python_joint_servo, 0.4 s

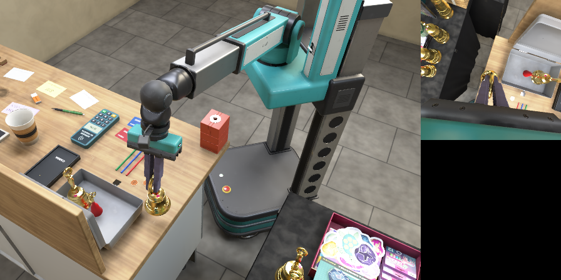R joints -42 102 213 3 -88 -12, 618 535 334, 14 20 -97, 81 -58 -1, 10. Torso joints 673. Camera 657 1141 1144, -21 -66 -73, -96 27 3
arm.servo_j([-0.736, 1.779, 0.213, 0.056, -1.540, -0.208])
arm.gripper.move(0.010)
torso.move(0.673)

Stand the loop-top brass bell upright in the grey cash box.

arm.servo_j([-0.647, 1.765, 0.276, 0.036, -1.523, -0.141])
arm.gripper.move(0.000)
